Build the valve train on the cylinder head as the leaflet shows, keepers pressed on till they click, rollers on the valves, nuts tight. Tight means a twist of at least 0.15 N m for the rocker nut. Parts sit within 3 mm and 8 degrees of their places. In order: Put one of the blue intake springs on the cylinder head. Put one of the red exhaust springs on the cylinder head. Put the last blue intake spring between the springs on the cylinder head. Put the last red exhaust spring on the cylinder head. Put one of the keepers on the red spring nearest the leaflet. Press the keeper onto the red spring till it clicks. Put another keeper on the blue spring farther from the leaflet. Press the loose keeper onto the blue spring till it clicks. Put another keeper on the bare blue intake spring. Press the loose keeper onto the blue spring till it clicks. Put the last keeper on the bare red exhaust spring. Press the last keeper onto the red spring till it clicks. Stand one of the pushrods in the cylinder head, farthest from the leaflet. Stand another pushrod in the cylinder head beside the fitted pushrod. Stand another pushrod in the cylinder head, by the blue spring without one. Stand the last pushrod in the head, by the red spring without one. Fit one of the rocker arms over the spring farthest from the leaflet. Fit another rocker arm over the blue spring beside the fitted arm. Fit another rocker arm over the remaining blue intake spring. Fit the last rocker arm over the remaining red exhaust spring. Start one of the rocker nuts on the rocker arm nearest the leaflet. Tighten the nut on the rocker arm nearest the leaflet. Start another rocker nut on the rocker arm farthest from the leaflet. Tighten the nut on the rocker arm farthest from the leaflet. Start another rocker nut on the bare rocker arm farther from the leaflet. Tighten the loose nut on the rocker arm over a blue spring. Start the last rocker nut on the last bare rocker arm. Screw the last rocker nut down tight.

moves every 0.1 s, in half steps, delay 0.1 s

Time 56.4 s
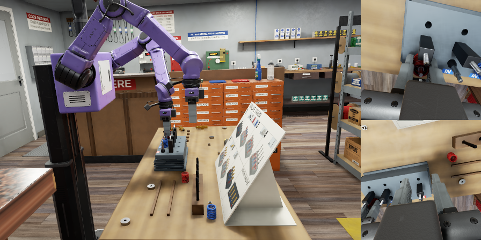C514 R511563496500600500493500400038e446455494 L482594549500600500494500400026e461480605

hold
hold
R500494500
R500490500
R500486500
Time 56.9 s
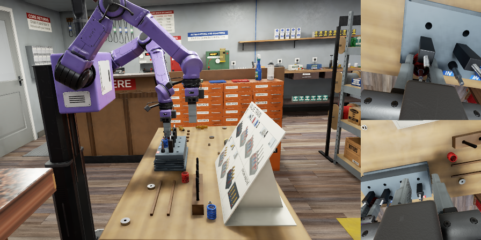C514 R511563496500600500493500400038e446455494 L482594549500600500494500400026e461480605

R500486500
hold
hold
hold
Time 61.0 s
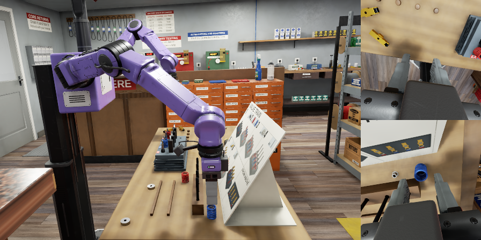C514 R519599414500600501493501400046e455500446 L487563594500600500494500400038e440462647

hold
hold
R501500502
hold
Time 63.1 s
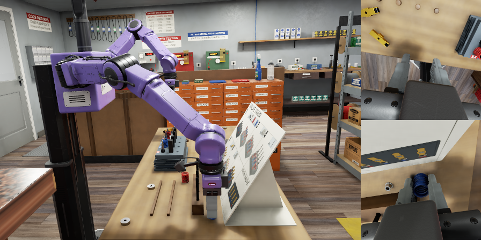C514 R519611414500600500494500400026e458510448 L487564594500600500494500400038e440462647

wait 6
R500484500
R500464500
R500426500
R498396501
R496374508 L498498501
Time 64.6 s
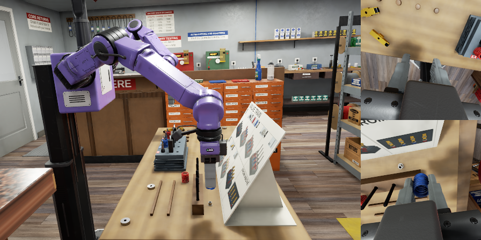C514 R518584419501600500494500400026e450484447 L487563594500600500494500400038e440462647

R462436618
R457450626
R457458629
R458466630
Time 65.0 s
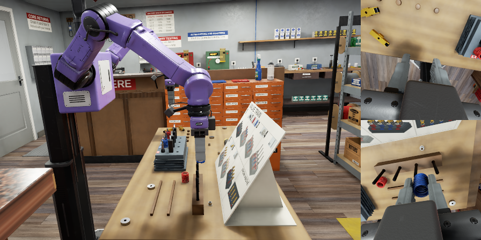C514 R513575435501600500494500400026e446472451 L487563594500600500494500400038e440462647

R458470630
R456474631e477444559
R455476632e477450559
R456480634e480456562
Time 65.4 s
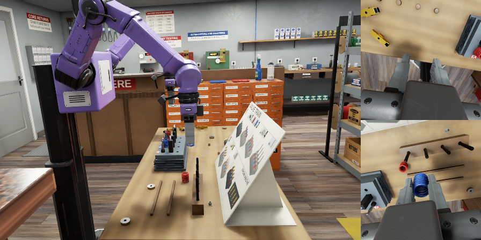C514 R505569459500600500494500400026e441458464 L487563594500600500494500400038e440462647

R456484634e485460566
R457488636e487464569
R457492636e488468571
R457494636e490474570
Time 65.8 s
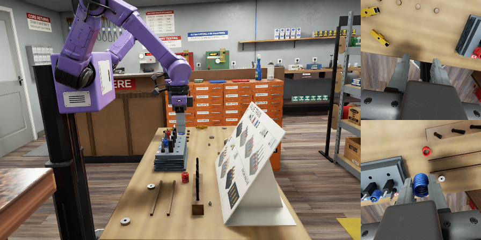C514 R498566481500600499494499400026e438452475 L487563594500600500494500400038e440462647

R456498634
R456502634
R456506634
R456514634
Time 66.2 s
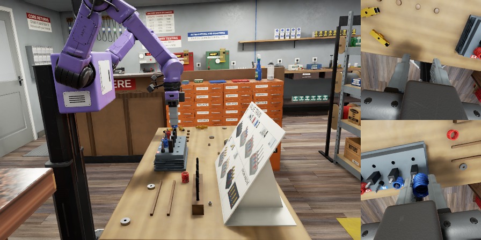C514 R491566503500600499494499400026e437449488 L487563594500600500494500400038e440462647

R457522633
R459536627
R462548615
R471554585
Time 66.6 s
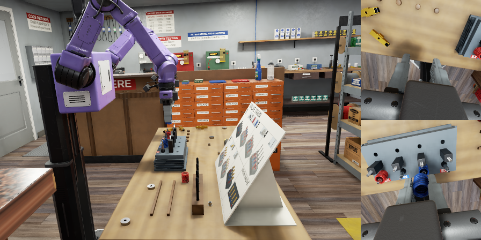C514 R484570524500600499494499400026e438450502 L487563594500600500494500400038e440462647

R481550554
R491534526
R497518509
hold
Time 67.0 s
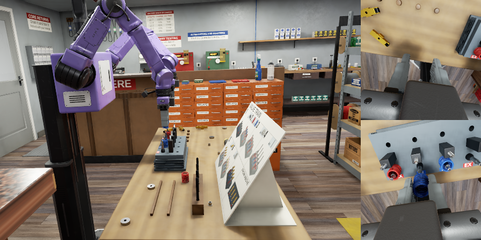C514 R481577533500600500494500400026e441453508 L487563595500600500494500400038e440462647

hold
hold
R500504500
R500512500
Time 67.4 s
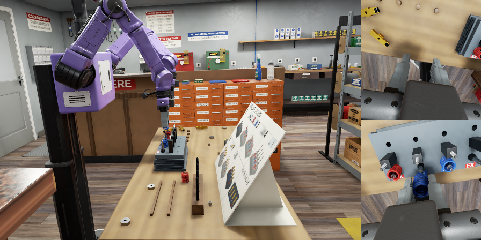C514 R481578534500600500494500400026e441453508 L487563594500600500494500400038e440462647

R502520499
R500528500
R500538500
R500548500
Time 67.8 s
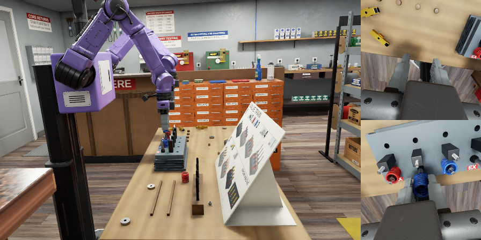C514 R481581533500600500494500400026e443455509 L487563594500600500494500400038e440462647

R500554500
R500554500
R500548500
R500538500
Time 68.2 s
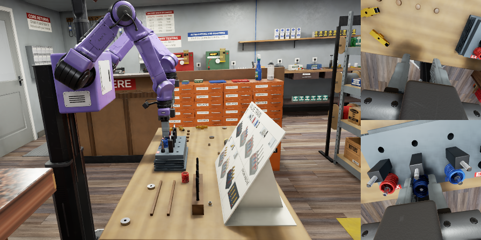C514 R481590533499600500494500400026e448460512 L487563594500600500494500400038e440462647

R498524501
hold
hold
R499500498
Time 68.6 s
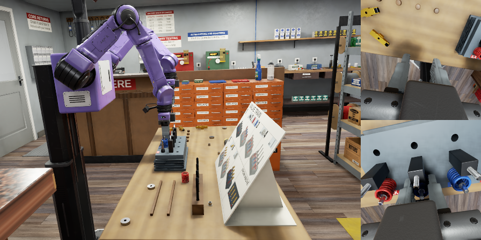C514 R481594534500600500494500400026e451463514 L487563594500600500494500400038e440462647

hold
hold
hold
R500500500499500498512
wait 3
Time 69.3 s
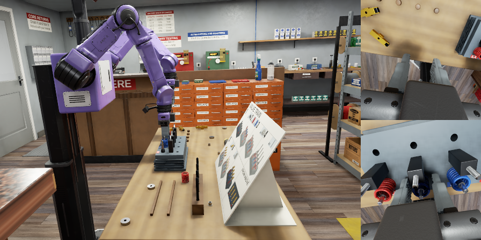C514 R481594533500600500494500400038e450463515 L487563594500600500494500400038e440462647

R500498500
R500482500
R500460500
R500424500
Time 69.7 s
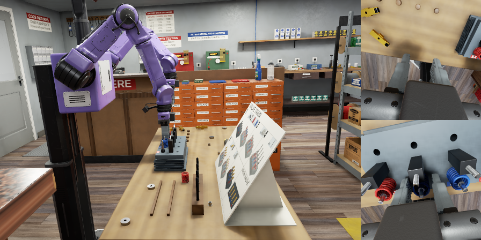C514 R481592533500600499494499400038e449461514 L487563594500600500494500400038e440462647

R500400500
R499400498e447444454
R499420498e459460460
R499454498e475478474
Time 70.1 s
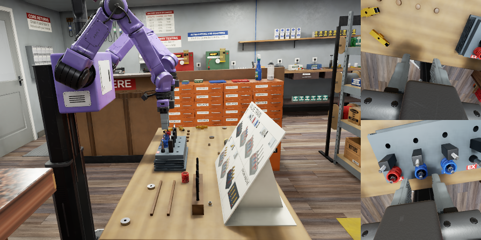C514 R481576533501600500494500400038e440452508 L487563594500600500494500400038e440462647

R500478500e488492489
R501494502e498498497
hold
hold
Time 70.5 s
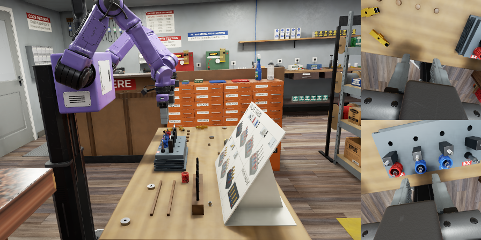C514 R481573533500600499494500400038e439451506 L487563594500600500494500400038e440462647

hold
B500500497
B500500488
B500500474
R501500497 L501500497 B500500460
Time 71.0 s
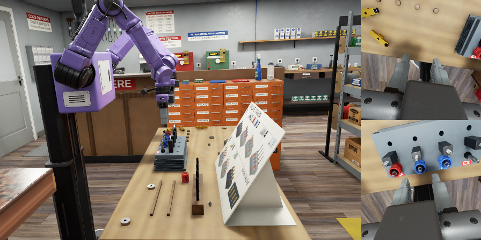C514 R481573532500600499492499400038e437451505 L488563593500600500492500400038e443462645

R499500496 B500500448
L501500494 B500500438
R498500497501502502500 B500500429
B501500423
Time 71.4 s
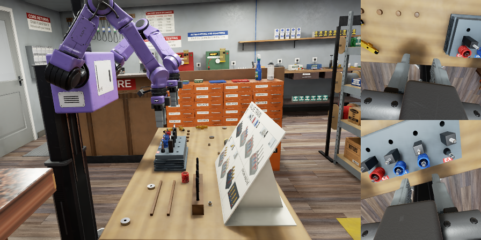C514 R476573516500600499477499403038e428451496 L492563575500600500476500403038e457462633

R499500498 B501500420
B501500420
L499500498 B501500422
B501500427
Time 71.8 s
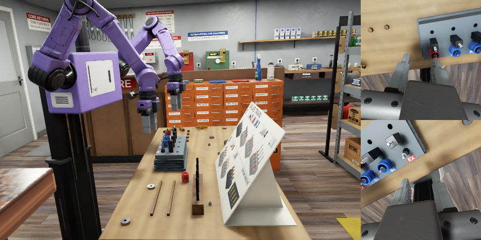C514 R465574496499600500455500411038e414451486 L494564550500600500455500411038e473462614

R498498501499500498500 B501500434
B500500444
B501500455
L501498504 B501500468
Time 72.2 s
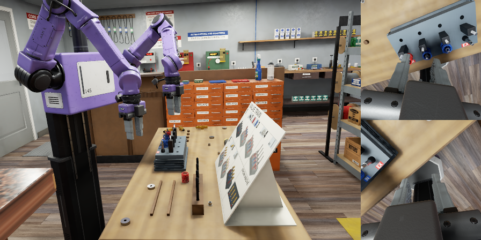C514 R453573482500600500440500420038e402451482 L491564529500600500440500420038e482462597

R502500503 B501500481
L502500503
hold
hold
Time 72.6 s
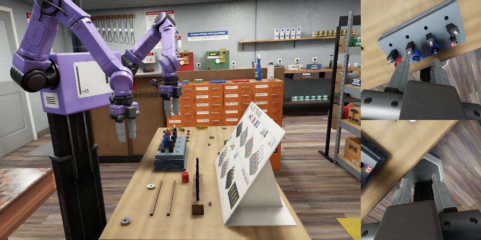C514 R450573478500600500436500423038e400451481 L490563524500600500436500423038e484462594

R501500502
L500500500
hold
hold
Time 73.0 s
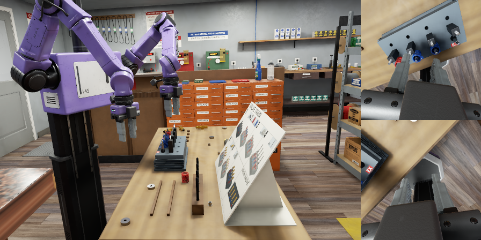C514 R450573479500600499436500423038e400451482 L490563524500600500436500423038e484462594

R497486492 L503496486
R494474480 L506496467500498500508
R484462448 L512510432500496500500
R474460416 L518532403500494500500
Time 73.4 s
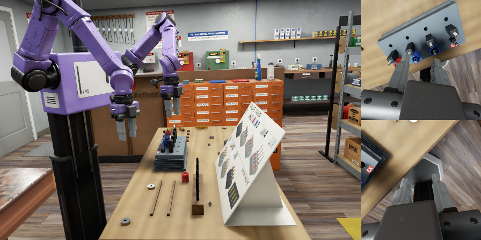C514 R450571477500600499436500423038e397450480 L491563522500600500436500423046e484463590

R468464389 L521552382500494500500
R463472375 L523566373500494500500
R462480373 L524574375499494498500e506574377
R463484378 L524578379497494499500e498584380
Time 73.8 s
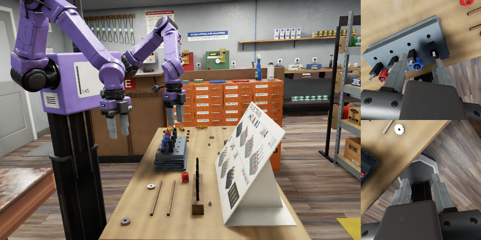C514 R444565459500600500436500423038e388448470 L495571503500600501439501421046e487473571

R469488398 L524582382497494499500
R476492422 L521586384497494499500
R486498454 L521590389497494499500
L521592399497494499500
